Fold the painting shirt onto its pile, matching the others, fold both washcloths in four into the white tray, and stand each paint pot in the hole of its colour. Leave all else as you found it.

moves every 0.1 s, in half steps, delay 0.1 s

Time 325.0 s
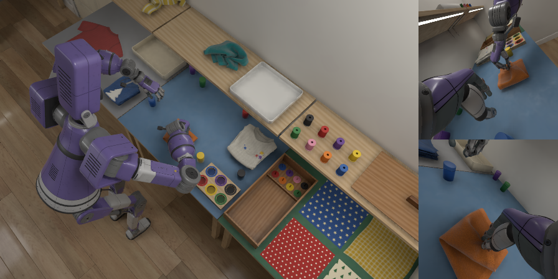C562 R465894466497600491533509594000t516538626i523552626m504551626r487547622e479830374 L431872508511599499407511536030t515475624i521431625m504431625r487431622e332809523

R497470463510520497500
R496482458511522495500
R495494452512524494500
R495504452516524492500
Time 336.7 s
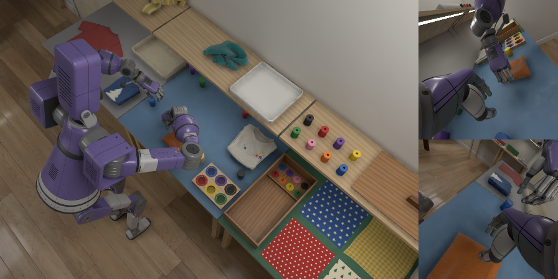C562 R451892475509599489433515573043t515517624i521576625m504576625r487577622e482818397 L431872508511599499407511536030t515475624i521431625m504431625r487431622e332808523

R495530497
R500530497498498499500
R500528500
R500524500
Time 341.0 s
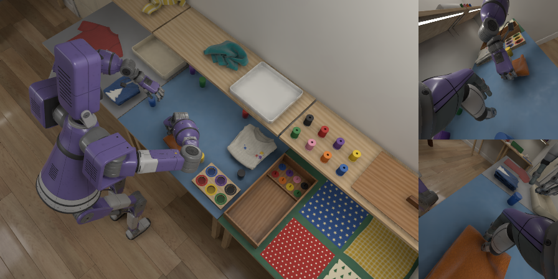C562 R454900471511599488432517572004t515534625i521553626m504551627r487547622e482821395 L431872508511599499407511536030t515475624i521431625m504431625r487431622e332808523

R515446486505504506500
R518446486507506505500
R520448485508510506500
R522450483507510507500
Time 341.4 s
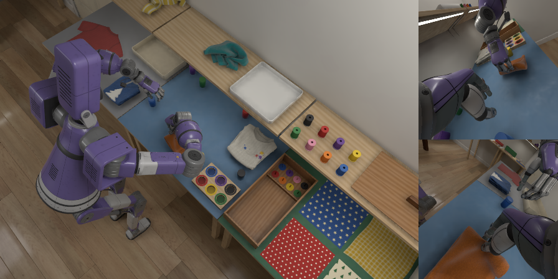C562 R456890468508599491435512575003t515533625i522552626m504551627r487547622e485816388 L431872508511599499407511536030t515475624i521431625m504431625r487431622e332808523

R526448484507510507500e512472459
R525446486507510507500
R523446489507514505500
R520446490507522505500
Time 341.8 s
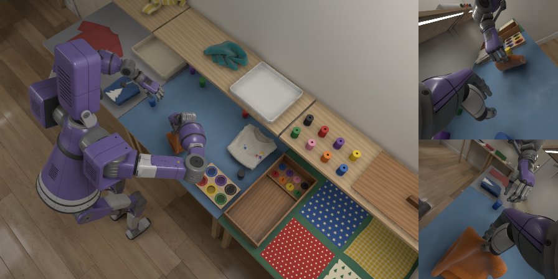C562 R461879466503600496440505580003t515534625i522552626m504552627r487547622e487811379 L431872508511599499407511536030t515475624i521431625m504431625r487431622e332808523

R520448492507526505500
R520448492507526505500
R521446495508526503500
R522446496508528503500
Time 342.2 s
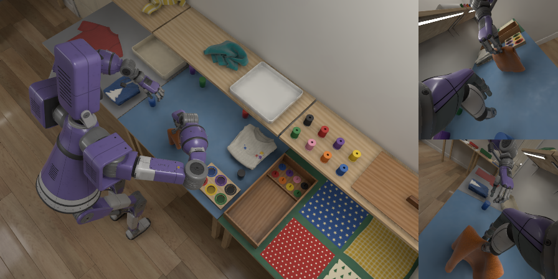C562 R465869464499600501454499589003t515534625i522552626m504552627r487547622e488807371 L431872508511599499407511536030t515475624i521431625m504431625r487431622e332808523

R518452498508526503500
R514462498505520503500
R508474499503512502500
hold
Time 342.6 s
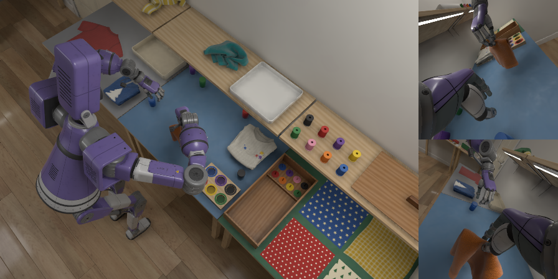C562 R468859463498600506470494595003t514534625i522552626m504552627r487547622e488803365 L431872508511599499407511536030t515475624i521431625m504431625r487431622e332808523

R502498501
hold
hold
hold
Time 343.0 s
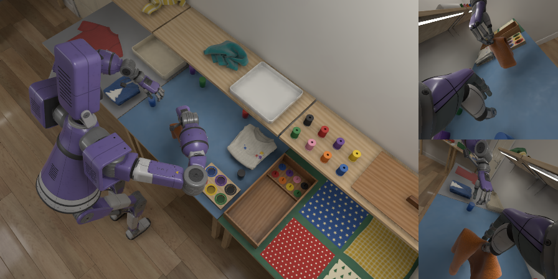C562 R469857463498600507472493596003t514534625i522552626m504552627r487547622e488803365 L431872508511599499407511536030t515475624i521431625m504431625r487431622e332808523

hold
hold
hold
hold
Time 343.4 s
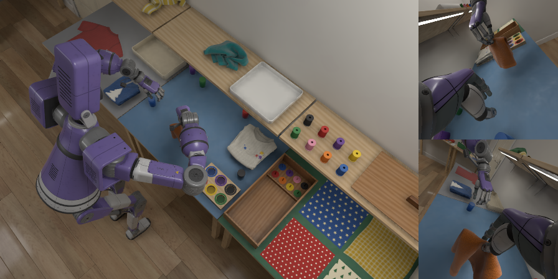C562 R469857463498600507472493596003t514534625i522552626m504552627r487547622e488803365 L431872508511599499407511536030t515475624i521431625m504431625r487431622e332808523

hold
hold
hold
hold
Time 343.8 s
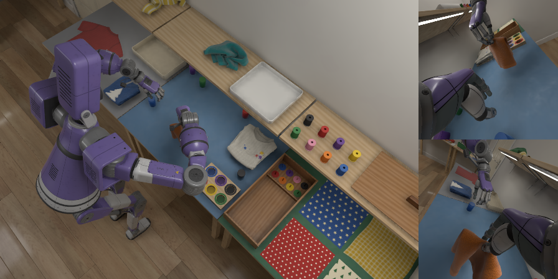C562 R469857463498600507472493596003t514534625i522552626m504552627r487547622e488803365 L431872508511599499407511536030t515475624i521431625m504431625r487431622e332808523

hold
hold
hold
hold
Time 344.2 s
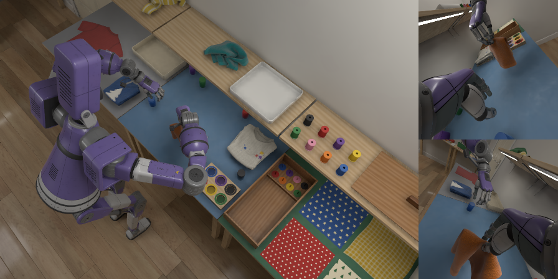C562 R469857463498600507472493596003t514534625i522552626m504552627r487547622e488803365 L431872508511599499407511536030t515475624i521431625m504431625r487431622e332808523

hold
hold
hold
hold
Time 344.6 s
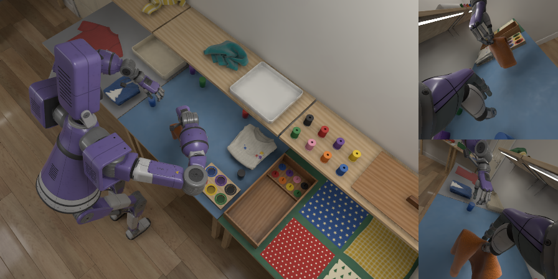C562 R469857463498600507472493596003t514534625i522552626m504552627r487547622e488803365 L431872508511599499407511536030t515475624i521431625m504431625r487431622e332808523

hold
hold
R508482499500508500500 L499480504500494500500
R518464498502516501500e501478491 L497456510498486499500
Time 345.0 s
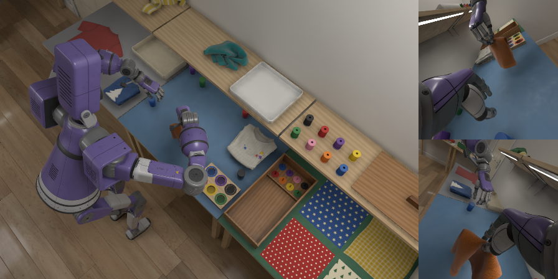C562 R469857463498600507472493596003t514534625i522552626m504552627r487547622e488803365 L431872508511599499407511536030t515475624i521431625m504431625r487431622e332808523

R527440497503524500500 L497428518498480499500
R532428496503530500500t503520493 L498416520497476498500
R535418496503532500500 L499408519497474498500
R535416496503534500500 L498404516497472498500
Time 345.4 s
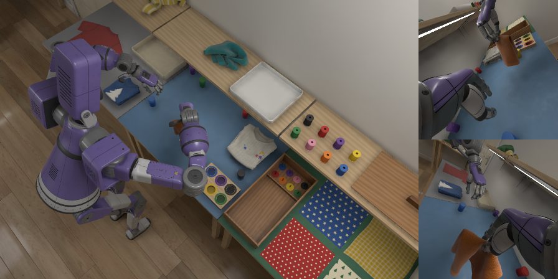C562 R474847463499600508486492599003t514534625i522552626m504552627r487547622e488798362 L430859511512599500404512524030t515475624i521431625m504431625r487431622e329803523

R532416493503534500500 L498406513497472498500
R527414493503532500500 L497406510497472498500
R526416491504530501500 L495406507498474496500e490464500
R521416491506528499500e499466492 L495404504501474496500e493462500
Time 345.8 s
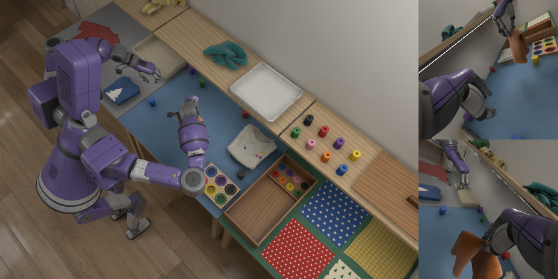C562 R481829462501599510510490599003t513534625i522552626m504552627r487547622e488792359 L430840514514599500401514503030t515475624i521431625m504431625r487431622e325797523

R520412490506526499500 L496402502502474494500e497468500
R520410490507526497500 L497402500502474494500e502468501
R520412490507526497500 L497406500500474493500
R519408491505526496500 L499402502500474493500
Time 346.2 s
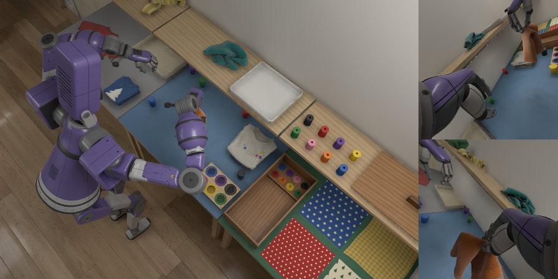C562 R485812460504599514529485595003t513534625i522552626m504553627r487547622e487786357 L429820515518598503403518485030t515475624i521431625m504431625r487431622e324790523

R516408492504526498500 L497406500502474494500
R515408493507524497500 L498406499502476494500
R516408492508524496500 L498408499503478492500
R513406492509522494500e497462515 L500410497503482492500e522458501
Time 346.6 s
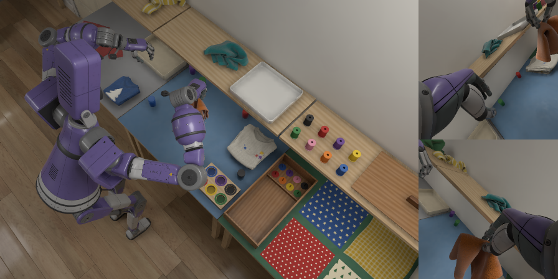C562 R489793458508598517545481587003t512534625i522551626m504553627r487547622e487779360 L429801515521597508408523468030t515475624i521431625m504431625r487431622e327783524

R512408494509518494500e494458515 L500416497503486492500e520458500
R511406495510516493500e494458518 L499416494503486492500e520460497
R511406495510518493500e493458520 L497416493503488492500
R509408494509518491500 L499420492506488492500
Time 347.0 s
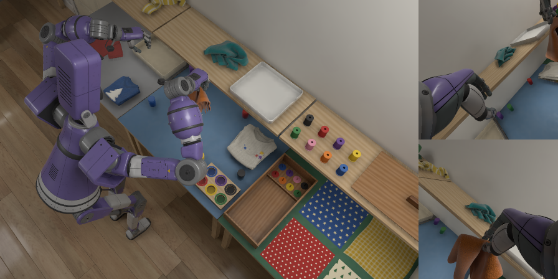C562 R492774457515596522556473579003t512534625i522551626m504553627r487547622e486772363 L429782515526596512414529458030t515475624i521431625m504431625r487431622e331775524

R506422495507514493500 L500434493505490493500
R504440498506510495500 L502452494503492495500
R503466500 L501472498
hold
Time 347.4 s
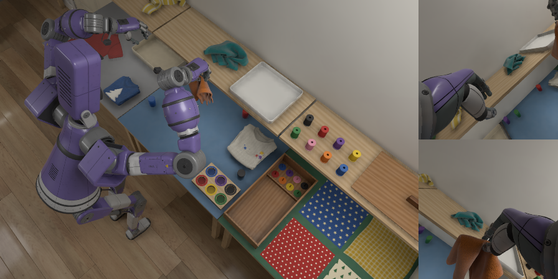C562 R493758456522594526562466571003t512534625i522551626m504553627r487547622e485764367 L429769513529594517418534453030t515475624i521431625m504431625r487431622e335769523

L500500500
hold
hold
hold
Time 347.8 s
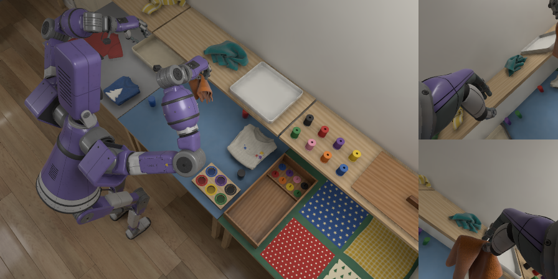C562 R494756456522594526562466570003t512534625i522551626m504553627r487547622e485764368 L429767513529594517419534453030t515475624i521431625m504431625r487431622e336768523

hold
B501497500
B503492500
B505485500
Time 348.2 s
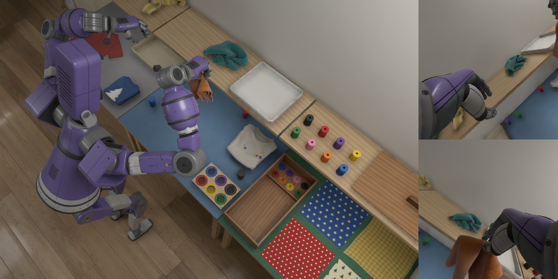C562 R494756456522594526562466570003t512534625i522551626m504553627r487547622e485764367 L429767513529594517419534453030t515475624i521431625m504431625r487431622e336768522

B506479500
B508473500
B510469500
B511465499
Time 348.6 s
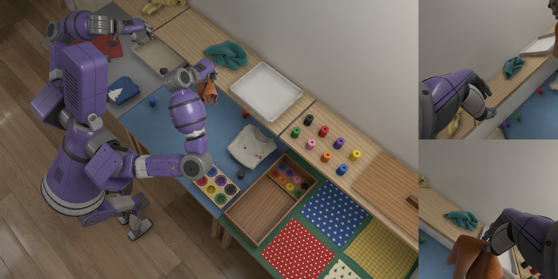C562 R502756451523594526562466570003t512534625i522551626m504553627r487547622e496764362 L437767509529594517419534453030t515475624i521431625m504431625r487431622e346768517

B511464499
B512463500
B512464500
R499500502 B511465500
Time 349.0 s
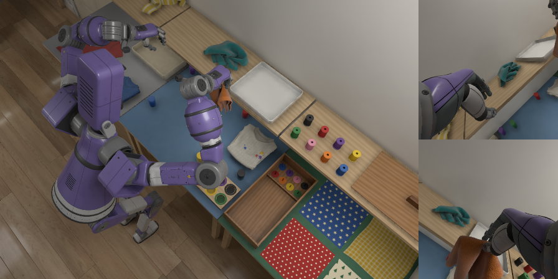C562 R515756444522594526562466570003t512534625i522551626m504553627r487547622e506764356 L450767502529594517419534453030t515475624i521431625m504431625r487431622e357768511

B510467499
B509471500
B508476500
B506481500
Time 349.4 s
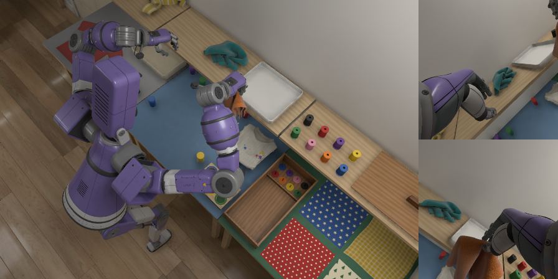C562 R528756437522594526562466570003t512534625i522551626m504553627r487547622e518764349 L463767495529594517419534453030t515475624i521431625m504431625r487431622e370768505

B504488500
B502494500
hold
hold
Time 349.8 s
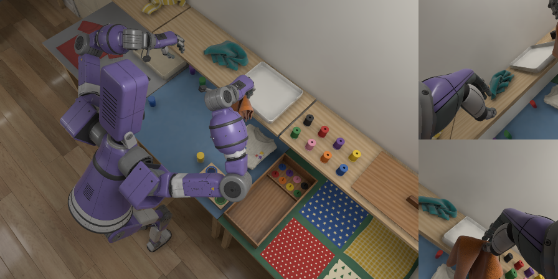C562 R533756435522594526562466570003t512534625i522551626m504553627r487547622e524764346 L468767492529594518419534453030t515475624i521431625m504431625r487431622e375768502

hold
hold
hold
hold
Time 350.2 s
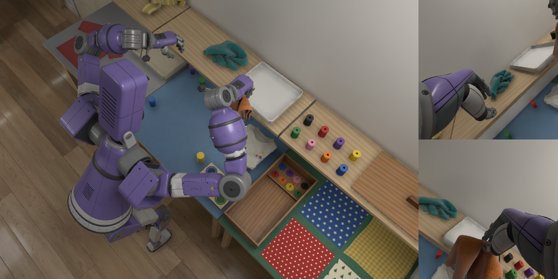C562 R533756435522594526562466570003t512534625i522551626m504553627r487547622e524764347 L468767492529594517419534453030t515475624i521431625m504431625r487431622e375768502

hold
hold
hold
hold
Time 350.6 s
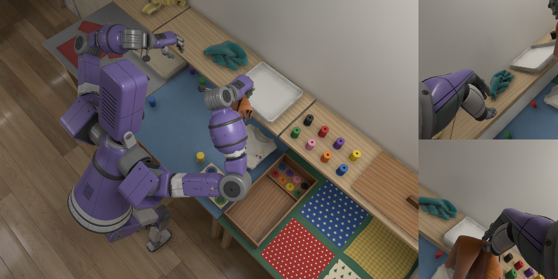C562 R533756435522594526562466570003t512534625i522551626m504553627r487547622e524764346 L468767492529594517419534453030t515475624i521431625m504431625r487431622e375768502

hold
hold
hold
hold
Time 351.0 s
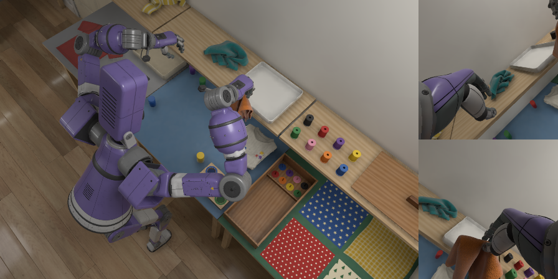C562 R533756435522594526562466570003t512534625i522551626m504553627r487547622e524764346 L468767492529594517419534453030t515475624i521431625m504431625r487431622e375768502

hold
hold
hold
hold
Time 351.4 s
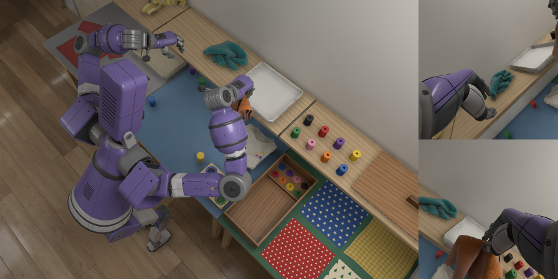C562 R533756435522594526562466570003t512534625i522551626m504553627r487547622e524764346 L468767492529594517419534453030t515475624i521431625m504431625r487431622e375768502

hold
hold
hold
hold
hold
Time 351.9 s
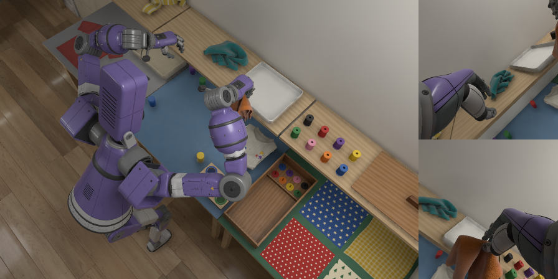C562 R533756435522594526562466570003t512534625i522551626m504553627r487547622e524764346 L468767492529594517419534453030t515475624i521431625m504431625r487431622e375768502

hold
hold
hold
hold
hold
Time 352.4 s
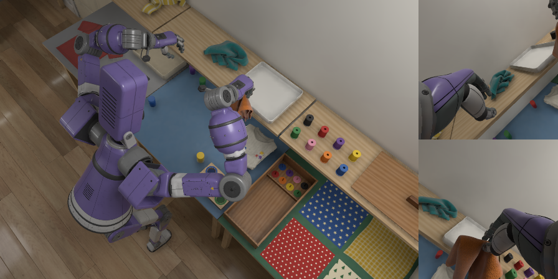C562 R533756435522594526562466570003t512534625i522551626m504553627r487547622e524764346 L468767492529594517419534453030t515475624i521431625m504431625r487431622e375768502

hold
hold
R507506507
R517514517500502500500
R529522525
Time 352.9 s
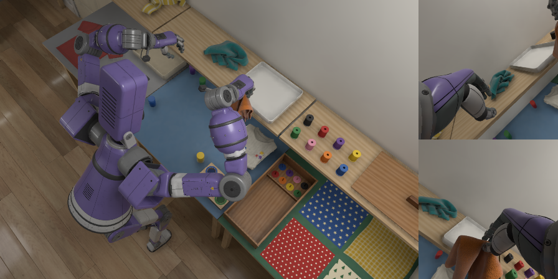C562 R534757436522594526562466570003t512534625i522551626m504553627r487547622e524764347 L468767492529594517419534453030t515475624i521431625m504431625r487431622e375768502

R536524533500502500500
R539524538500502500500
R541518539501504498500
R541514542
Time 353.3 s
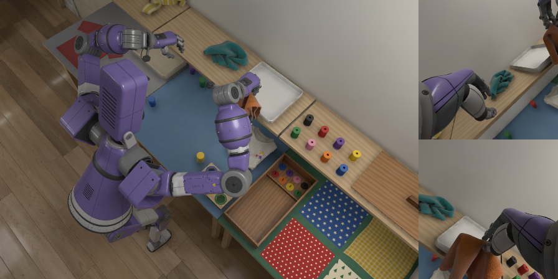C562 R541762443523594525564466569003t512534625i522551626m504553627r487547622e525766351 L468767492529594517419534453030t515475624i521431625m504431625r487431622e375768502

R540512541
R540514541500502500500e501500530
R541516539e499496529
R538520537500502500500e500502527
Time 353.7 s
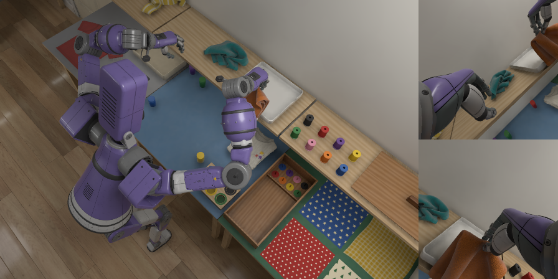C562 R549764451523594525565466569003t512534625i522551626m504553627r487547622e526767357 L468767492529594517419534453030t515475624i521431625m504431625r487431622e375768502

R536526536499502502500
R534532534499502502500
R534538534499502502500
R532540530496504502500
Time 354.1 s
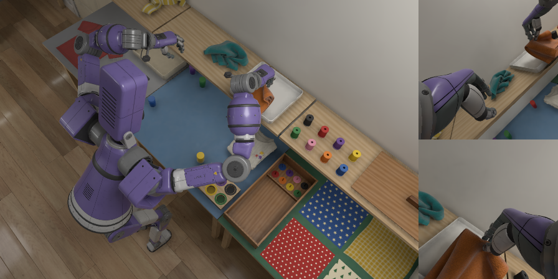C562 R557770458522595523566468568003t512534625i522551626m504553627r487547622e526768363 L468767492529594517419534453030t515475624i521431625m504431625r487431622e375768502

R530540531
R530542531498502503500
R529542528498502503500
R527544527495502504500
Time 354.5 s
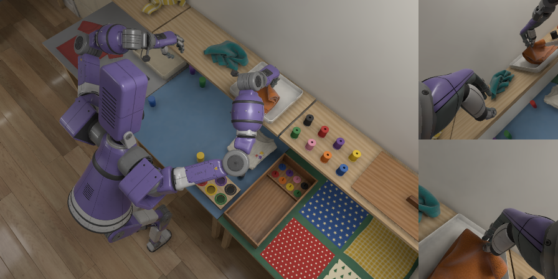C562 R563779464520596521568471568003t512534625i522551626m504553627r487547622e526771369 L468767492529594517419534453030t515475624i521431625m504431625r487431622e375768502

R529542528495502504500
R528542530495502507500
R529540528495502507500
R524534525495500504500
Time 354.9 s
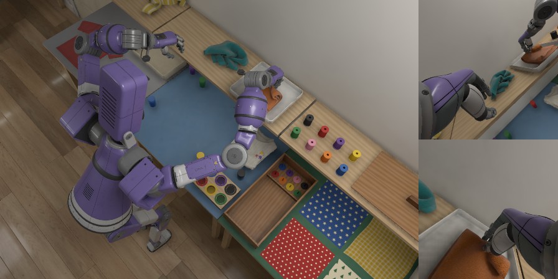C562 R569787470516597517570476568003t512534625i522551626m504553627r487547622e525774377 L468767492529594517419534453030t515475624i521431625m504431625r487431622e375768502

R519526518496500502500
R510514510
hold
R502502501
